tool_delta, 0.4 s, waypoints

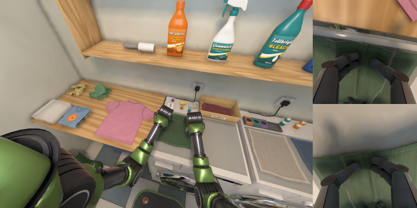R 231 737 439, -1 100 -1, -33 -1 -94, 28, tips 0 -22 144, 12 23 146, -12 23 146. L 67 737 484, 0 100 -1, 21 1 98, 27, tips 0 22 144, 12 -22 146, -12 -22 146. Base. Camera 757, 0 73 69, 100 0 0

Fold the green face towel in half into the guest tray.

R500500502500500500472t500519494i500482496m500482496 L500500502500500500473t500484496i500516496m500515496 B500500500
